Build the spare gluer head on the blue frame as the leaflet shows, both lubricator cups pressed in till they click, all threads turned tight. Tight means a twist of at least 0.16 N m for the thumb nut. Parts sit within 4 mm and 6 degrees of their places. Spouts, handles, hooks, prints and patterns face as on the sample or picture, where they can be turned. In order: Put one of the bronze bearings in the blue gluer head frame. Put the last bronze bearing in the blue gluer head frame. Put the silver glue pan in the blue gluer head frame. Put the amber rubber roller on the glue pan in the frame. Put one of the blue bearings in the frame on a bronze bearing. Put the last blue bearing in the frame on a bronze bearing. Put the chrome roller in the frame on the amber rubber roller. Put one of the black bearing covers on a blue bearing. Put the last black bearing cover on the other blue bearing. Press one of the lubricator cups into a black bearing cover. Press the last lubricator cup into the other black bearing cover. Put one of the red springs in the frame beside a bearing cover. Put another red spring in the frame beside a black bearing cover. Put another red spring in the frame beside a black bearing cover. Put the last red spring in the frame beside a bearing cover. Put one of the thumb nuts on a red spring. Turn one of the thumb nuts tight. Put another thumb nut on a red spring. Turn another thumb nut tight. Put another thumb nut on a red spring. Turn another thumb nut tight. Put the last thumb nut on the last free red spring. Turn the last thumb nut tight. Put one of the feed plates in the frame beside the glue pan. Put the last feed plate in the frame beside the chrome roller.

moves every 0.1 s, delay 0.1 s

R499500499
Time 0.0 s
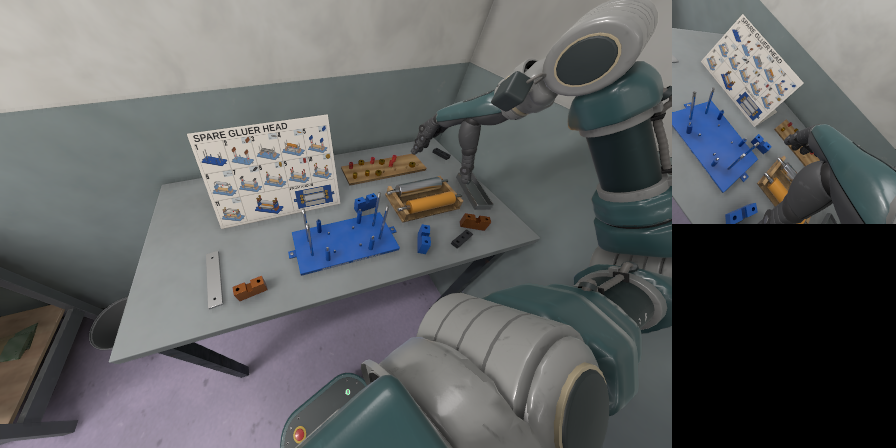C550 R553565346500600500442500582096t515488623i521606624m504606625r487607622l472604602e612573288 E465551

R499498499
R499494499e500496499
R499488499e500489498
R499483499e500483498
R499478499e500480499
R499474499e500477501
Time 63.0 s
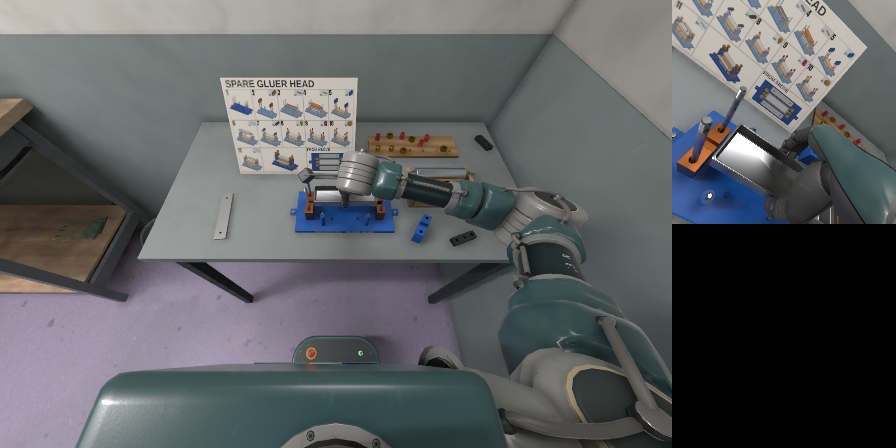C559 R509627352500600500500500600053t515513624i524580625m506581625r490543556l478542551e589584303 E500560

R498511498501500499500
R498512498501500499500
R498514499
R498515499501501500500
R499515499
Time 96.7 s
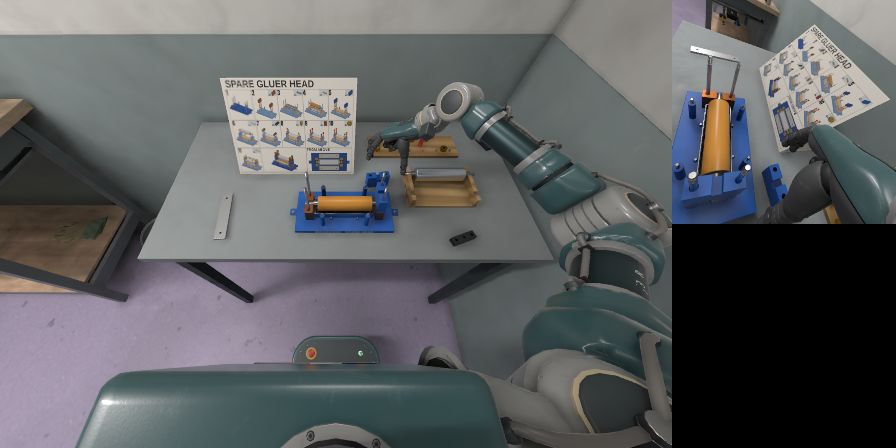C559 R538616372492599489417500555093t515493624i524600626m507601625r490540566l479539560e604573294 E500560

R500510511504481498500
R500510510504482498500e482501517
R499510509503482498500e481500516
R500511509504482499500e480502516
R500513508504481499500
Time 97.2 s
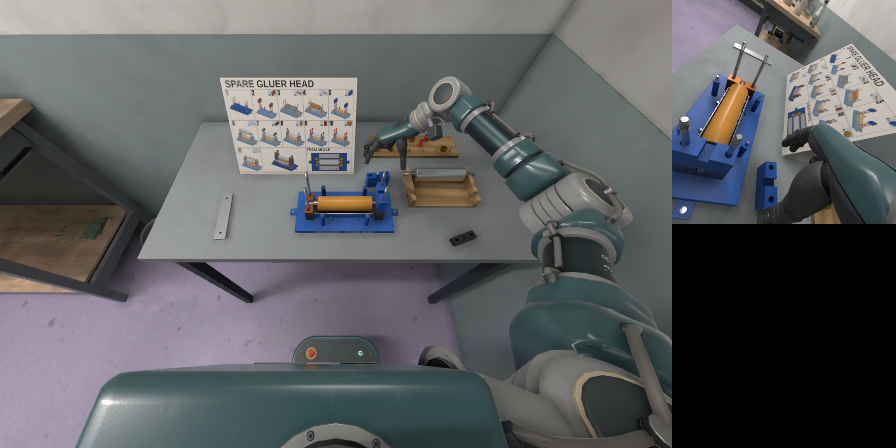C559 R538621378498600493403500525093t515493624i524600626m507601625r490540566l479539560e595575302 E500560

R500513507504481499500
R499513505504482499500
R499513503503485500500
R500512501502489500500
R500508500501493500500
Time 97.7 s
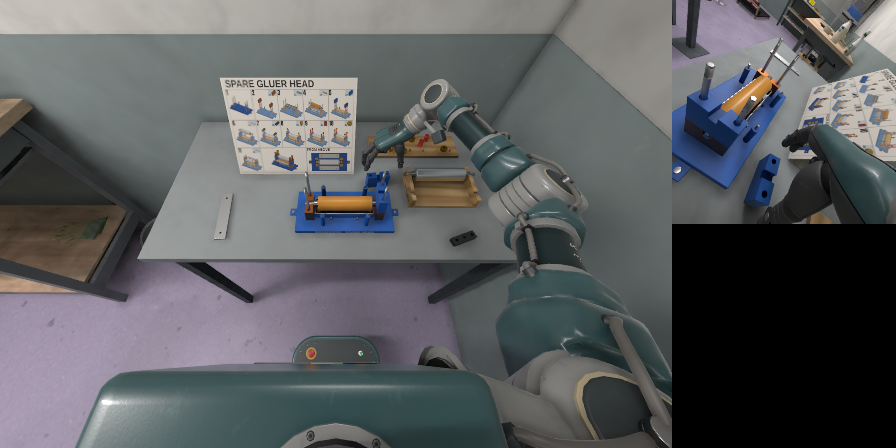C559 R539629382499600500400499493093t515493624i524600626m507601625r490540566l479539560e583577309 E500560

hold
hold
hold
R497503499500499499500
R495508499
R494514499500498499500
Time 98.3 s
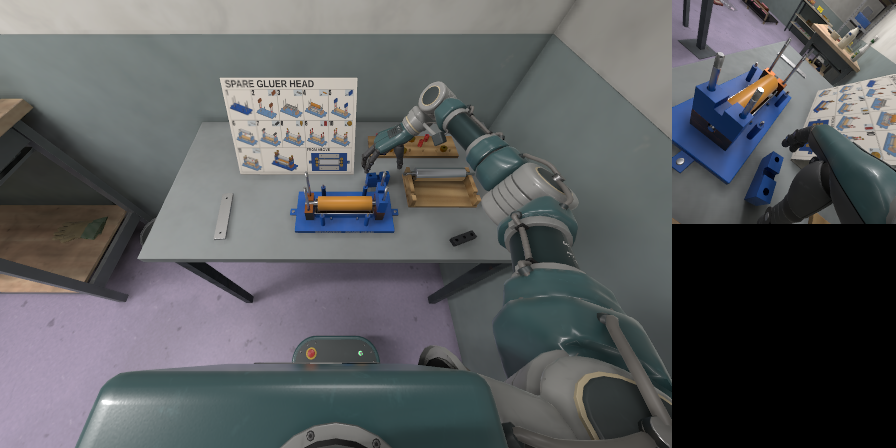C559 R538631382500600500401500489093t515493624i524600626m507601625r490540566l479539560e581577310 E500560

R495518498500498500500t500502500i500498500m500497500
R495519498501498500500t500504500i500496500m500495500
R497517498t500503500i500498500m499500500
R499512499t500510501i500496500m499495500r500500499l500500499
R499507499t500501500i500499500m500499500r500500501l500499500
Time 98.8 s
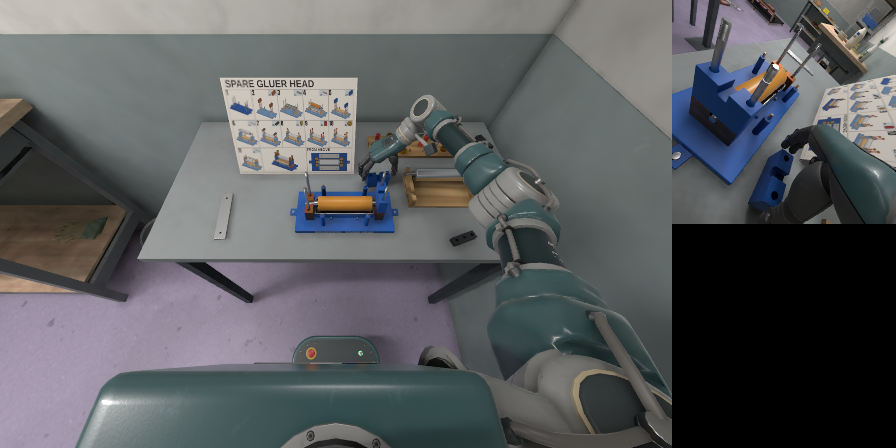C559 R537639382500600501401500486086t515497625i523597626m507597625r490540566l479539560e578581310 E500560

R499502499500500500500t500510501i500495501m500494500r500500499l500500499
Rt500497499i500501500m500501500r500500501l500500501
Rt500496499
Ri500501499m500497500
Ri500497500
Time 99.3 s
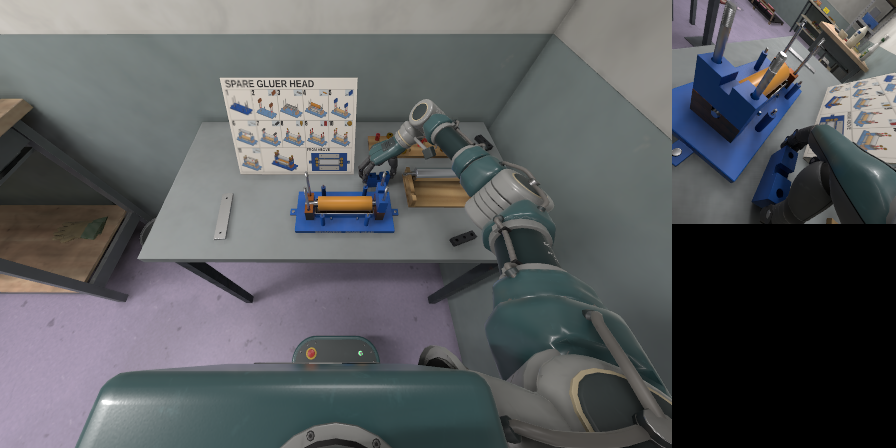C559 R537641382500600500401500487080t515500625i523595626m506595625r490540566l479539560e577581310 E500560

Ri500496500m500495500r500500499
Ri500496500m500495500
Ri500497500m501500500
Ri500496500m500501500
Ri500496500m500502500
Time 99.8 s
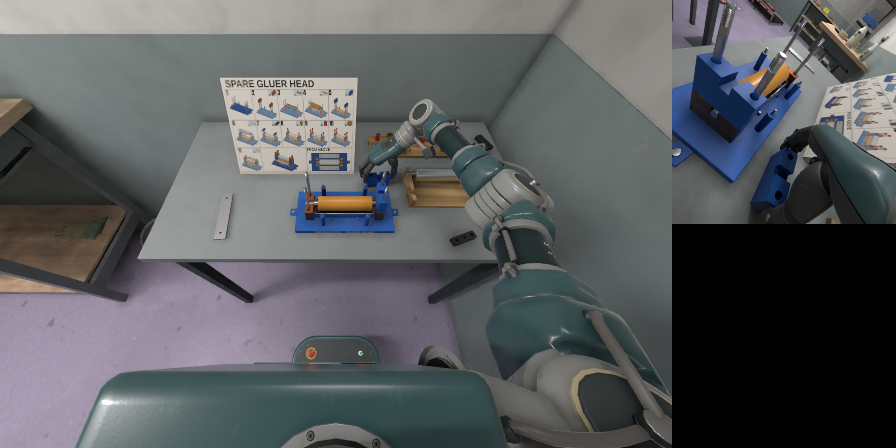C559 R537641382500600500401500487077t515498624i523590626m506589625r490540566l479539560e577581310 E500560

Ri500501500
Rt500511501i500497500m500494500r500500499l500500499
Rt501527500i499490500m500487498r500500497l500500497
Rt502541496i499481499m500480497l501500497
Rt503543493i499478498m499480496r500500497
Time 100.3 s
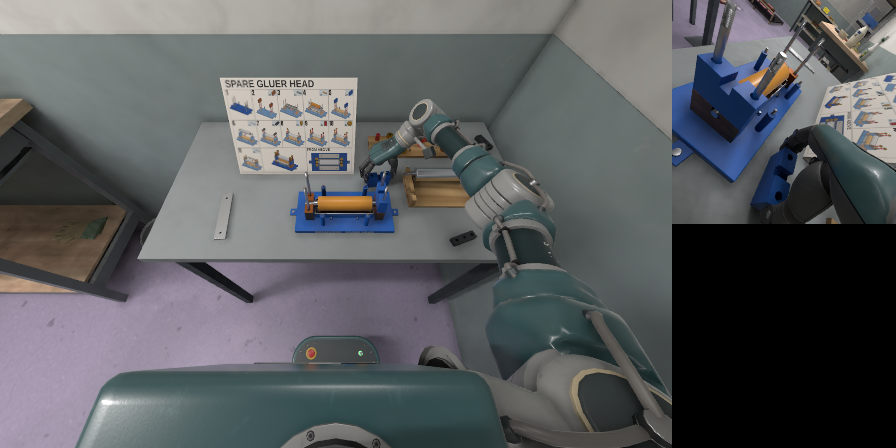C559 R537641382500600500401500487070t515503625i523588626m506588625r490540565l479539559e577581310 E500560

Rt503544492i499477497m499478495r500500497l501501497
Rt503543492
Rr500500497l500500498
Rr500501497l500500498
hold
Rr500501498l500501498
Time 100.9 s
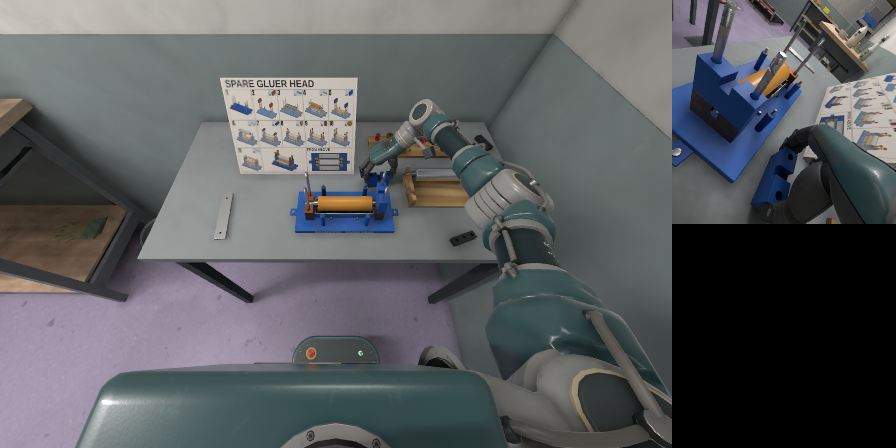C559 R537641382500600500401500487068t515504625i524587625m506587625r490540559l479540554e577581310 E500560

hold
hold
Rr499501499l500501499
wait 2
R499494498500501500500m500479496r500502499
R498488497500502500500
R496480497500506500500e513492496
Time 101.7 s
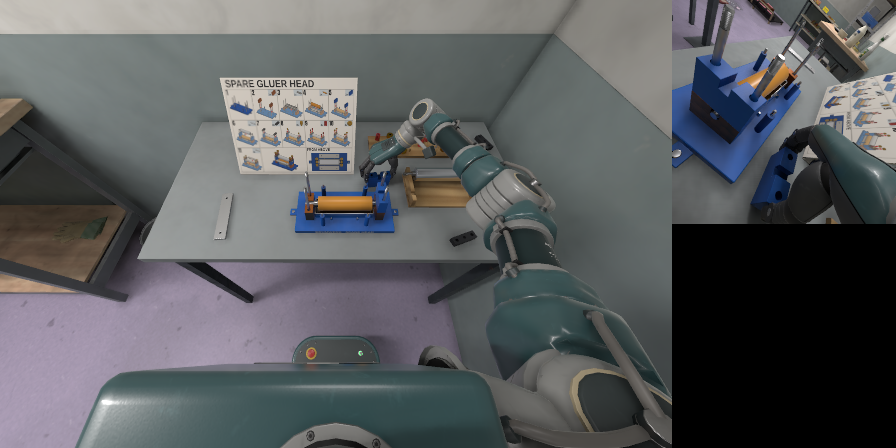C559 R537640382500600500401500488068t515504625i524587625m507587625r490543556l478542551e578581310 E500560

R492474495500511500500
R487471492500516500500
R482473489500518500500
R479476488501519500500
R477478488501519500500
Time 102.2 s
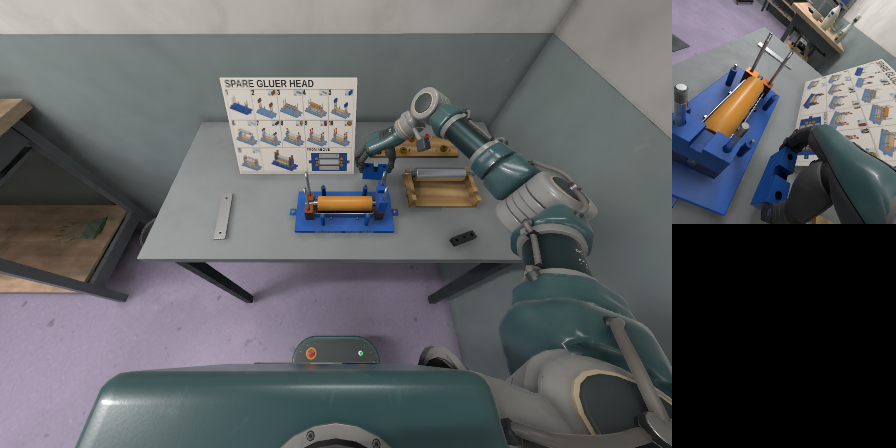C559 R530627378501600501401501515068t515504625i524587625m507587625r490543556l478542551e590577304 E500560

R476479487500518501500
R476479487500518501500
R476480487500519500500
R475480486500519500500
R475481486500519501500
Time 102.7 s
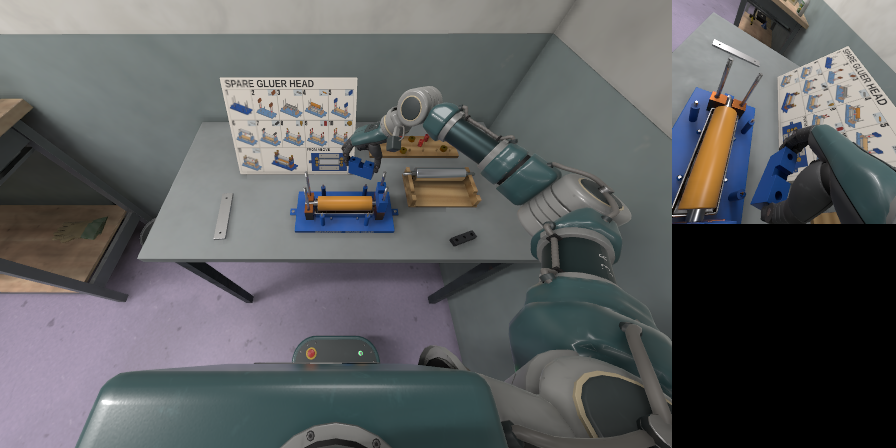C559 R519618372501600501410500544068t515504625i524587625m507587625r490543556l478542551e595575302 E500560

R476482487499518501500e500491503
R480485489499515500500
R485489492500511500500
R492494495
hold
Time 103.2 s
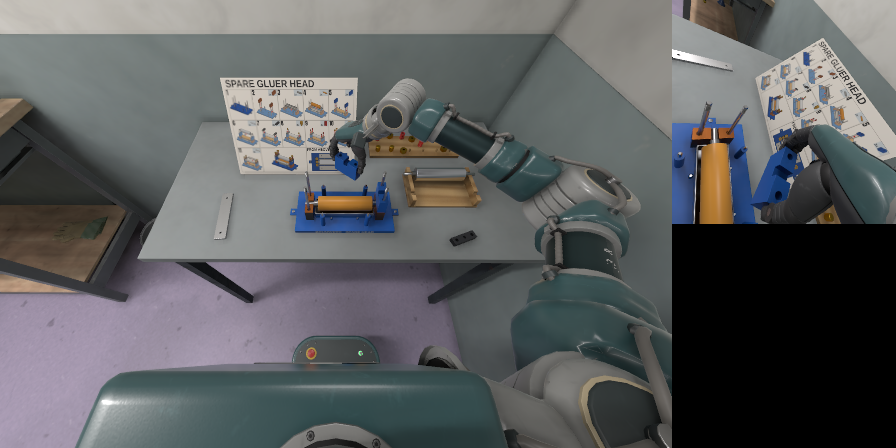C559 R510611367500600500424500565068t515504625i524587625m507587625r490543556l478542551e595571303 E500560

hold
hold
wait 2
R499495499t504543492e500495501
R499489499e500489501
R499481499e500484500
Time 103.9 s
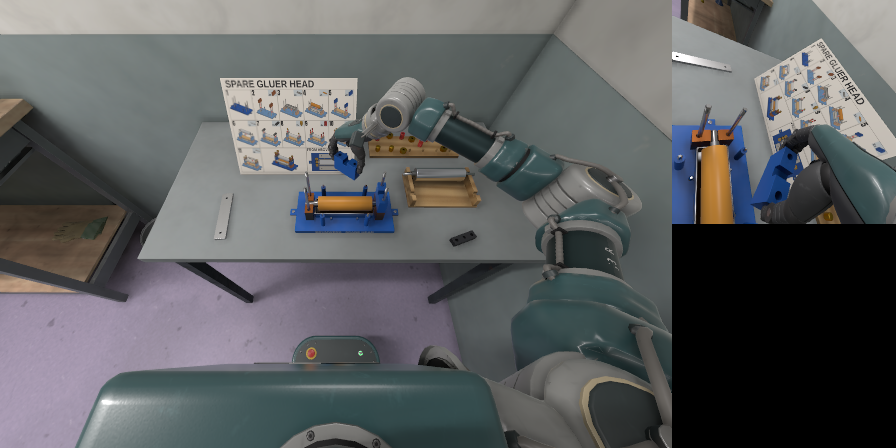C559 R510610367500600500424500565068t516504625i524587625m507587625r490543556l478542551e595570304 E500560

R499476498e499480500
R499474498e499477501
R499476499e499478501
R499478499e499479500
R499477499e499478500
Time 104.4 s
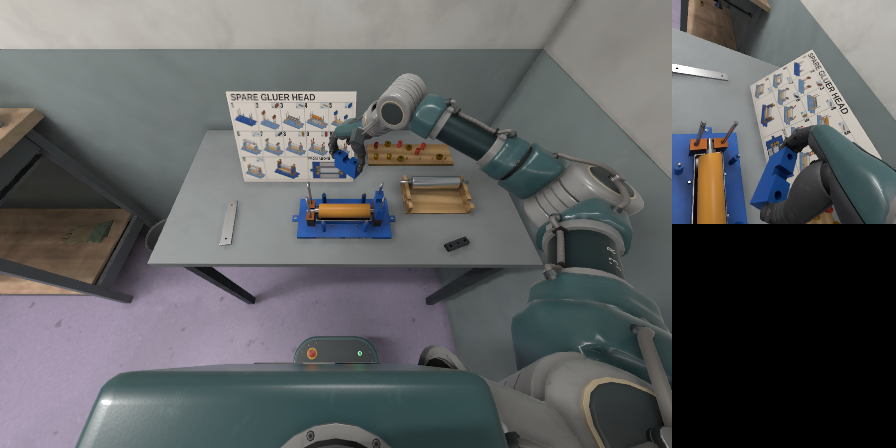C559 R510609367500600500424500565068t516504625i524587625m507587625r490543556l478542551e595571304 E500560

R499475499e499477500
R499475499e499477501
R499478499e500478501
R499482499e500482500
R499482499e499482500
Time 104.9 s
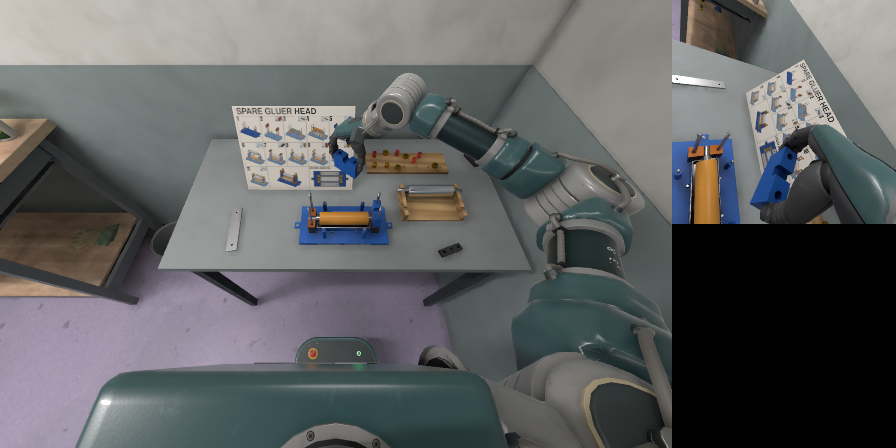C559 R510608367500600500424500565068t516504625i524587625m507587625r490543556l478542551e595571304 E500560

R499480498e499480500
R498481498e499480500
R499488498e499486500
R499495499
hold
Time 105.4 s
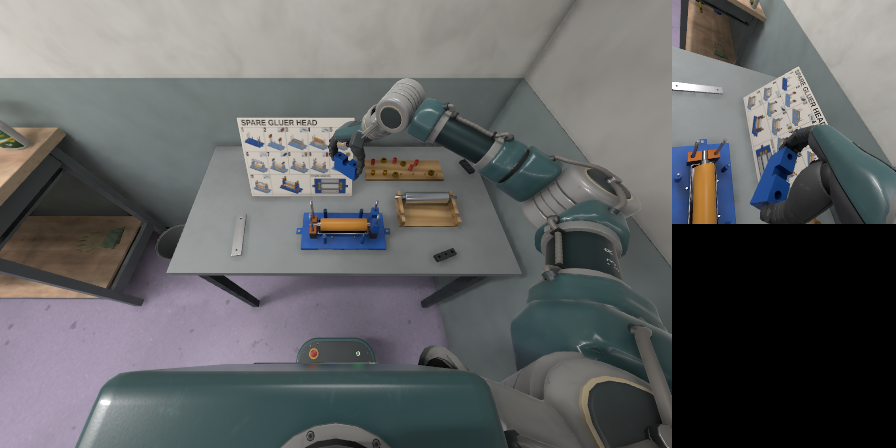C559 R510611367500600500424500565068t516504625i524587625m507587625r490543556l478542551e594572304 E500560

hold
hold
hold
R494500496500504499500
R489502494500508499500
R483505490500512500500
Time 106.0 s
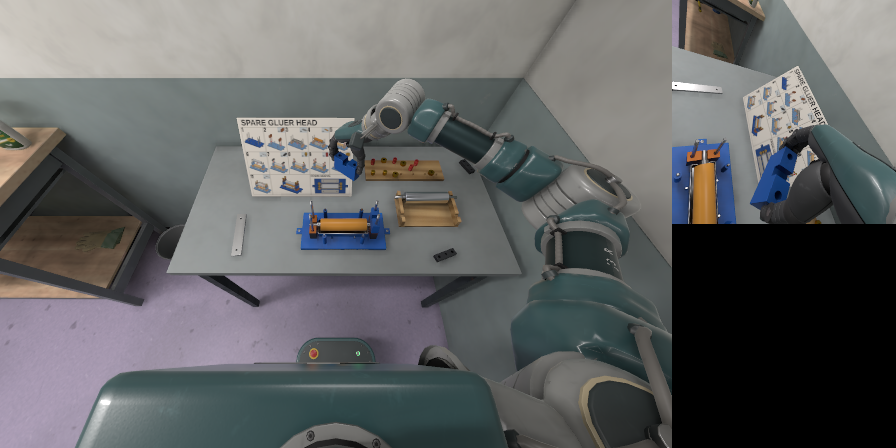C559 R509611367500600500426500567068t516504625i524587625m507587625r490543556l478542551e594571304 E500560

R479508488500515500500
R477509487500517500500
R477509488500518500500
R477510487500518500500
R477510487500518500500
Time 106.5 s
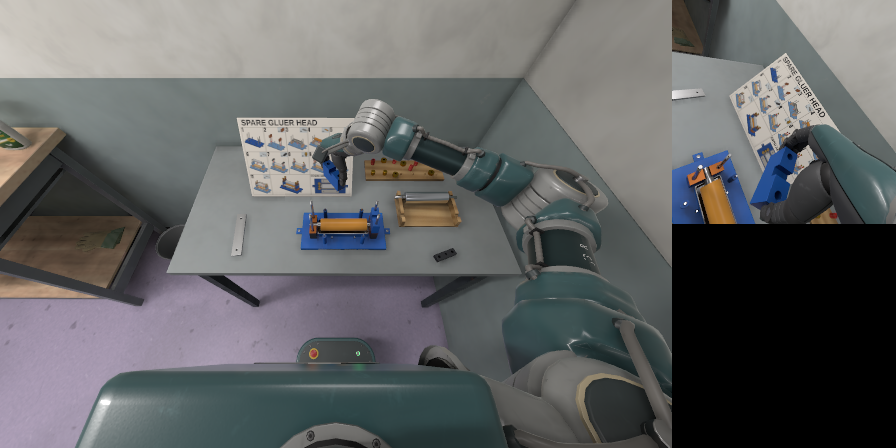C559 R499615361500600500446500584068t516504625i524587625m507587625r490543556l478542551e588575307 E500560

R477511487500518500500
R478511488500517500500
R479513488500517499500e473511508
R480514489500518499500t502543492e472510508
R482516491501517500500
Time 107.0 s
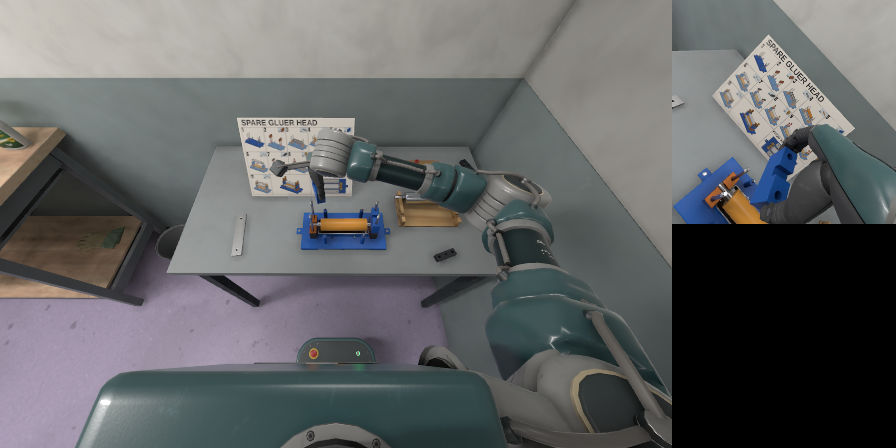C559 R489622355500600500475501597068t516504625i524587625m507587625r490543556l478542551e575582311 E500560

R485518492500516500500
R491517494500512500500
R495513496500507500500
R498507498
hold
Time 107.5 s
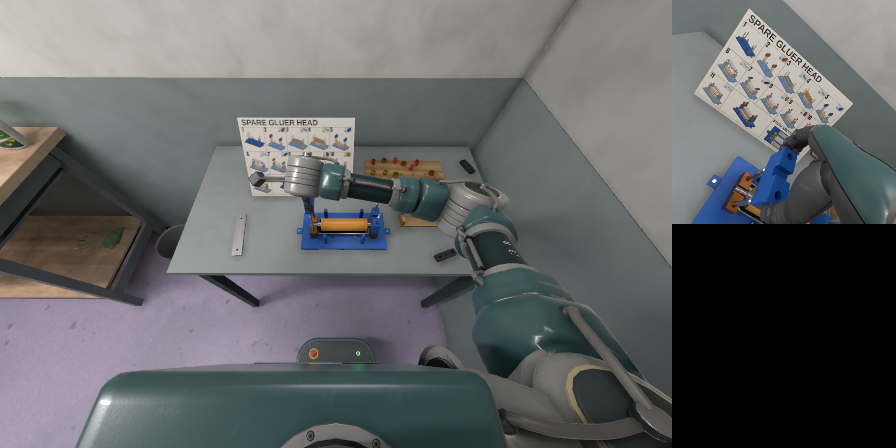C559 R483631352500600500499500600068t516504625i524587625m507587625r490543556l478542551e565589312 E500560

hold
hold
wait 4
R499502499
R499505499501501499500
R499508499
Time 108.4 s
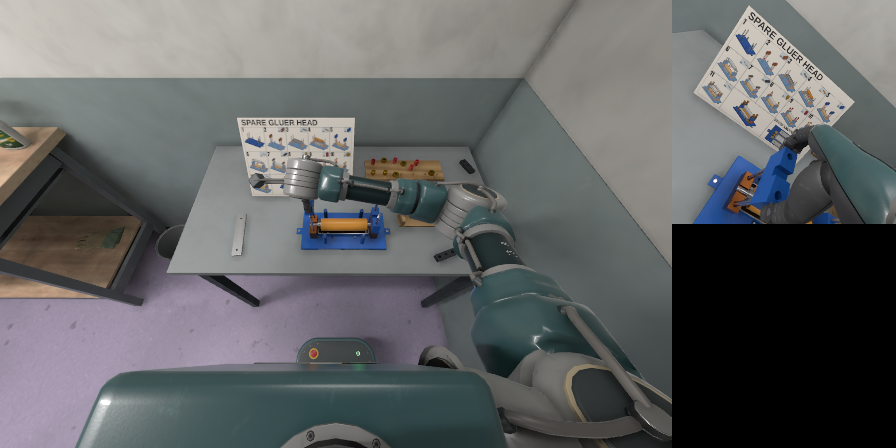C559 R483632353500600500500500600068t516504625i524587625m507587625r490543556l478542551e565589312 E500560

R498508499
R499507499
R499505498
hold
R499500499
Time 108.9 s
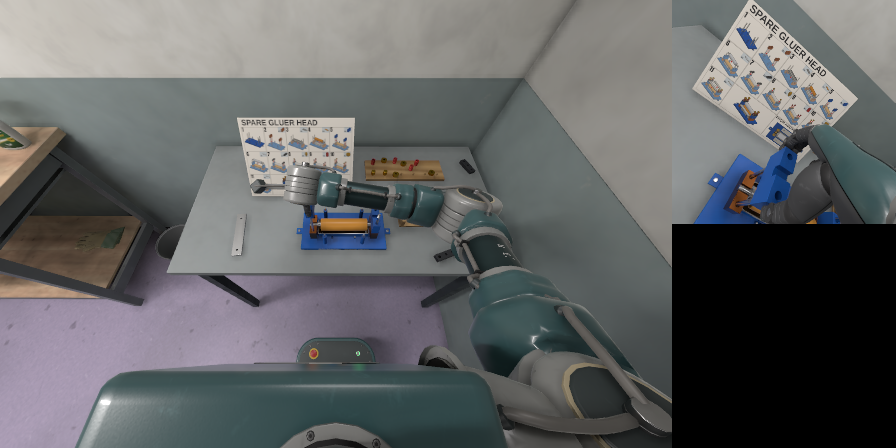C559 R483636352501600501500499600068t515504625i524587625m507587625r490543556l478542551e564591311 E500560

hold
hold
R499504499t501539494i498480498m499481497
R499511499500500501500t501534496i498483499m499484498
R500517499500500503500t501530497i499485499m499485498
R501519499500500506500t501527498m500487498e510508492
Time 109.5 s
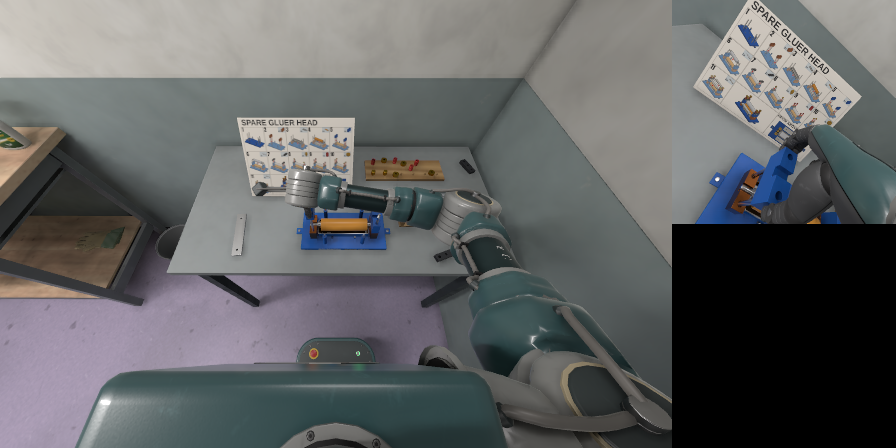C559 R483639353500600500500500600068t515504625i523587625m506587625r490543556l478542551e564592310 E500560

R502518499501500511500t501524498i499486499e517509489
R502514499501500515500t501523499i499487500m500488499
R502511498500500517500t501522499i499488500m500489499
R502510498500500518500m500490499
R502510499500500518500t502521499i499489499
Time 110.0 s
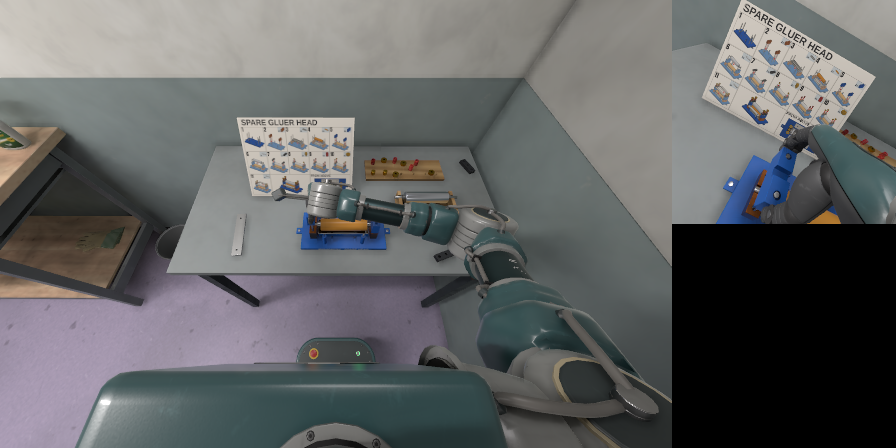C559 R483647353474597500501500600069t514503624i523587626m507587625r490543556l478542551e575599301 E500560

R502512499501500517500
R501516499501500514500
R500519499500500510500
R499519499500500505500t502520500i500490500
R499518499500500502500m499491500e499505496
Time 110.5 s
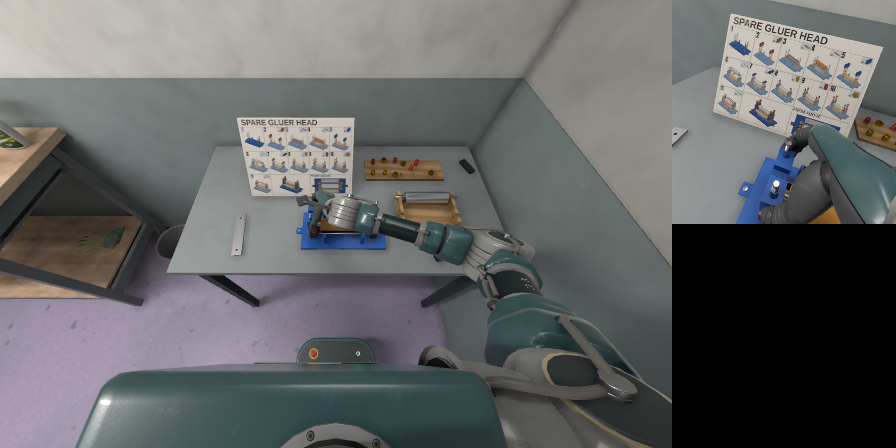C559 R483655353454589500500500600069t514503624i523587625m507587625r490543556l478542551e580604294 E500560

R498513499e498502498
R498506499t501515501i500492500m500493500e499501499
R499502499t500505500i500497500m500498499
Rt500499500i500501500m501501500
R499500499t500499500i500502500m500501500
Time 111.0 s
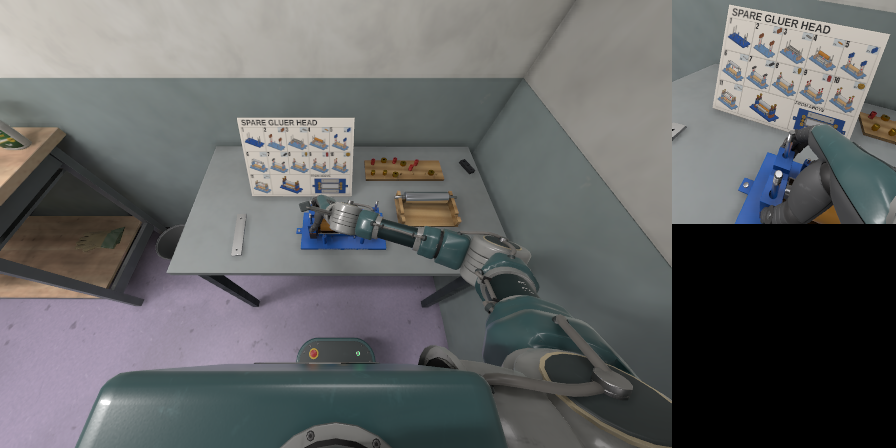C559 R483660353453588500500500600073t514500624i524588626m507588625r490543556l478542551e580606292 E500560

Rt500499500i500502500m500502500
Rt500498500i500502500m500502500
Rt500495500i500507500m500507500r500499501l500499501
Rt501494500i500508500m500509500r500500503l500500503
Rt501498500r500499504l500499504
Rm500503500r500496505
Ri500501500r500498506l501498504
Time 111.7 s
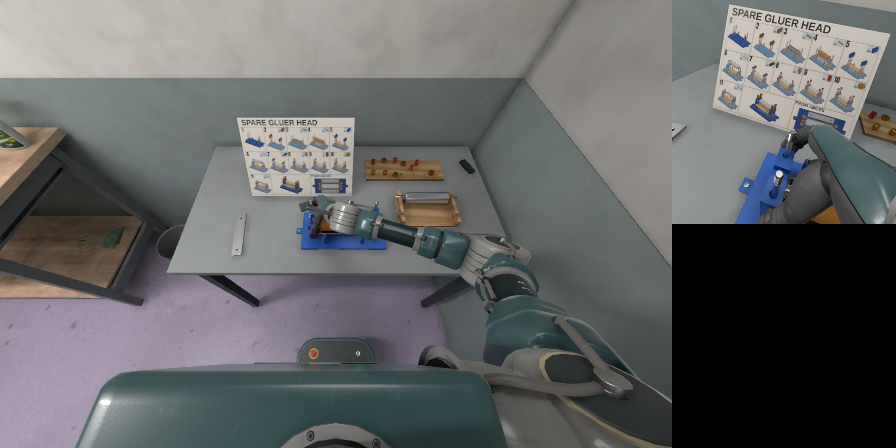C559 R483660353453588500500500600088t515495624i524597626m507598625r490542560l478541555e580606293 E500560

Rr500499505
Rl501499503
Rr500500502
Rl500500501
R499498499
R499492499
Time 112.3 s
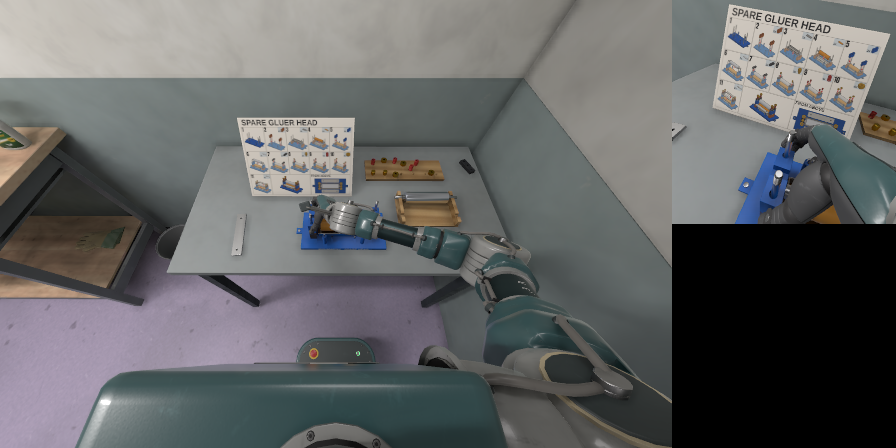C559 R483660353453588500500500600087t515496624i524598626m507598626r490540566l478539559e580606293 E500560

R499483499
R499472499
R499463499t500503500i500498500m500498500e507484510
R500458499t500509500i500493500m500492500e507481512
R502457500500500499500t500512500i500489500m500489500e507480512
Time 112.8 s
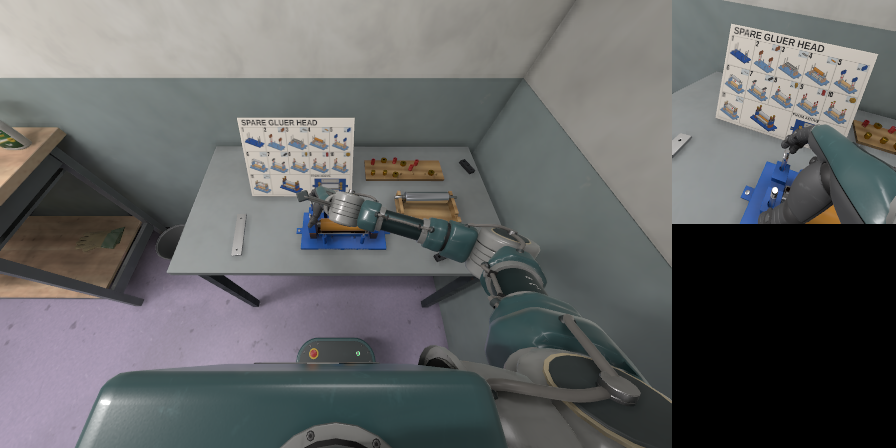C559 R483647353453588501501500600084t515498624i524596626m507597626r490540566l478539559e582602295 E500560

R509458502500500497500t500501500i500501500m500500499
R520461505500500495500t500506500i500498500m500497500r500500499
R532472508500499494500t500502500m500497500r500501500
R542484511500499494500t500504500i500498499m500495500r500500501
R547496513500500494500i500497500m500497500r500500501e529479489
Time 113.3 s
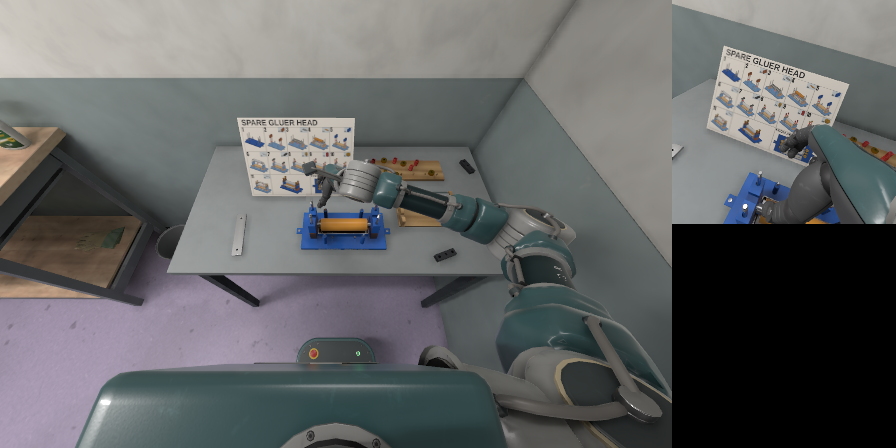C559 R494629356460592501500499600066t515507625i524589626m506588625r490540566l478539559e589591299 E500560

R548503513500500494500t500502500i500499500
R548508513500500494500t500510499i500495500m500495499r500500498l501500499
R548509513500500494500t500501500i500500499m500499500r500500499l501500500
R549509513500500494500t500497500i500499500
R548509513500500494500r500500501l500500501
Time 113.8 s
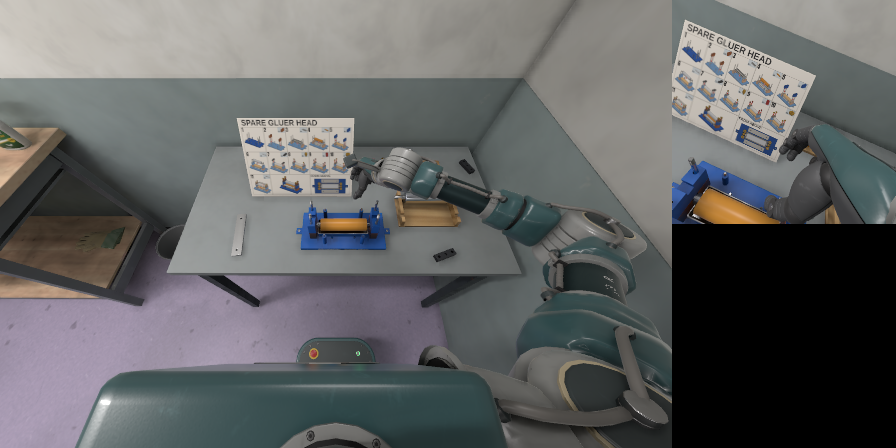C559 R519632363469595500500500600058t515512624i524586625m506584625r490540565l479539559e602583292 E500560

R548509513500500494500e516486488
R548509513500500494500
R549509513500500494500
R548509513500500494500
R548509513500500494500
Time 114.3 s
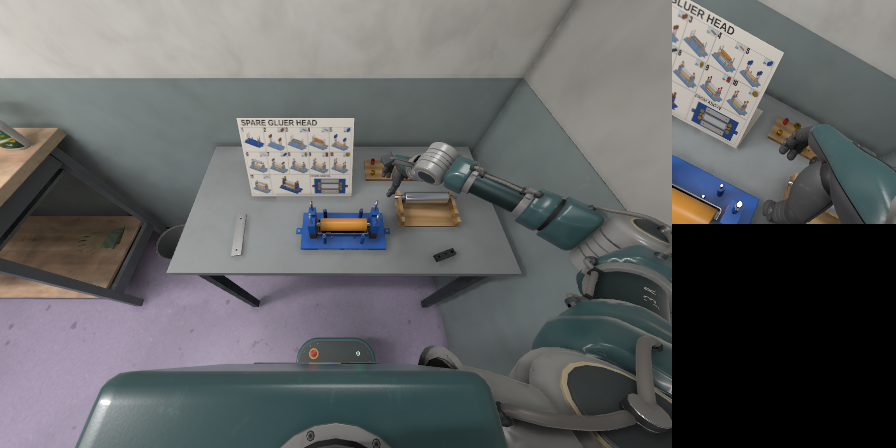C559 R545637371479598500500500600062t515508624i524586625m506585625r490540566l479539560e610577285 E500560

R548509513500500494500
R549510513500500494500
R547511512500500494500e503495498
R546514512500500493500e501497500
R544519512501500493500e498501503
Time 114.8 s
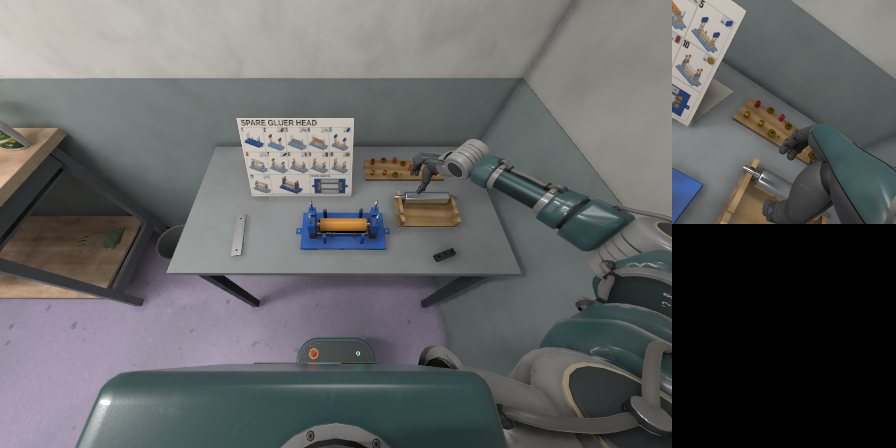C559 R571642378490599500500500600062t515508624i524586625m506585625r490540566l479539560e613574282 E500560

R537528510501500494500
R528534507500501495500
R516532504500500495500
R507524501
R502512499501500498500
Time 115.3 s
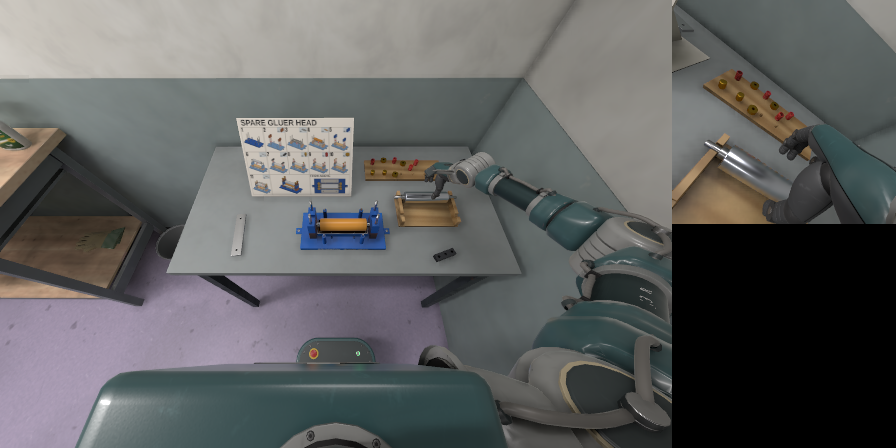C559 R587657383499600500500500600062t515508624i524586625m506585625r490540566l479539560e610578284 E500560

R500504498
hold
hold
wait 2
R499503501
R499508503
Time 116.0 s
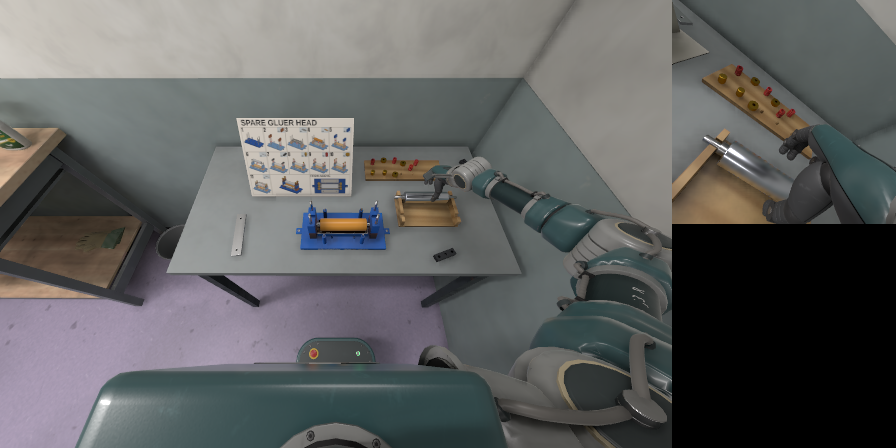C559 R588660383500600501500499600062t515508624i524586625m506585625r490540566l479539560e609579284 E500560

R498516504
R499521504t500503500i500498500m500497500
R499523502t500505500m500498500
R499520500t501521498i499490500m500490499r500500498l500500498
R498514499500500500500t500502500i500497500m500498500r500500499l501500500
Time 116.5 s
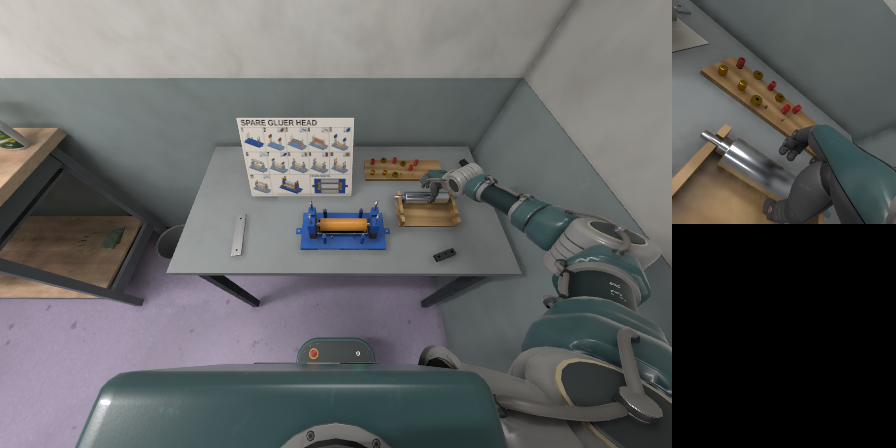C559 R588668385500600500500500600058t515511624i524584625m506583625r490540566l479539560e604584288 E500560

R499508498l500500501
Rt500492501r500500501l500500501
Rt500497500
hold
Rt500505500i500495500m500495500
